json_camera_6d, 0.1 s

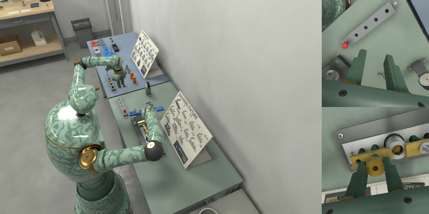R -63 180 1394, 1 70 71, -39 -65 65, 27. L -294 -163 1624, 2 70 71, 45 -64 62, 30. Base. Camera 1252, -2 -70 -71
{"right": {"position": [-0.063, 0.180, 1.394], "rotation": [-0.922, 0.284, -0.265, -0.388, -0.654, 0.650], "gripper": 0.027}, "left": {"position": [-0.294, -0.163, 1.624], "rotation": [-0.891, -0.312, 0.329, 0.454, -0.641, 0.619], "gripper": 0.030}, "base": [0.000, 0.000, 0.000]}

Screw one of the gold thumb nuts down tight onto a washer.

{"right": {"position": [-0.062, 0.182, 1.397], "rotation": [-0.921, 0.284, -0.265, -0.388, -0.654, 0.649], "gripper": 0.017}, "left": {"position": [-0.294, -0.163, 1.624], "rotation": [-0.891, -0.312, 0.329, 0.454, -0.641, 0.619], "gripper": 0.030}, "base": [0.000, 0.000, 0.000]}
